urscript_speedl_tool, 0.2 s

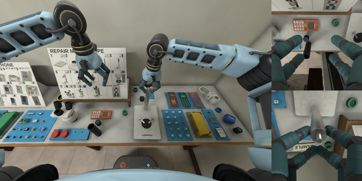R 68 363 317, -4 100 1, -100 -4 -3, 18, tips 19 -15 130, 19 19 131, -19 5 126, -19 -5 127. L -168 282 292, 0 100 0, 100 0 0, 45, tips 19 31 131, 19 -30 131, -19 -30 131, -19 30 131. Base. Head 0 50. Camera 1370, 0 77 64, 100 0 0

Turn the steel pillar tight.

speedl(in_tool([0.000, 0.000, 0.000, 0.00, 0.00, 0.00]), a=5) # right
rq_move(247) # right
set_thumb([0.000, -0.113, 0.068]) # right
set_index([0.000, 0.160, 0.138]) # right
set_middle([0.000, 0.115, 0.098]) # right
set_ring([0.000, -0.110, 0.098]) # right
speedl(in_tool([0.000, 0.000, 0.000, 0.00, 0.00, 0.00]), a=5) # left
rq_move(153) # left
set_thumb([0.000, 0.000, 0.000]) # left
set_index([0.000, 0.000, 0.000]) # left
set_middle([0.000, 0.000, 0.000]) # left
set_ring([0.000, 0.000, 0.000]) # left
set_base([0.000, 0.000, 0.00])
set_head([0.00, 0.00])
